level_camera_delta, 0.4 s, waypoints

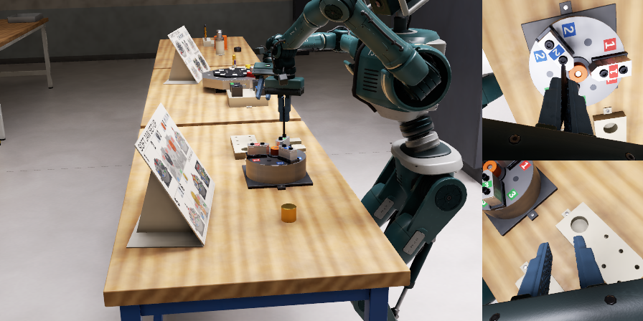R 65 493 2155, -26 77 -58, -91 1 42, 26. L 119 490 1846, 0 100 -1, -94 0 33, 6. Base. Camera 692, -1 32 95, 100 2 0

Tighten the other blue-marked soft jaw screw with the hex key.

R500500500 L500519499500501500494 B500500500
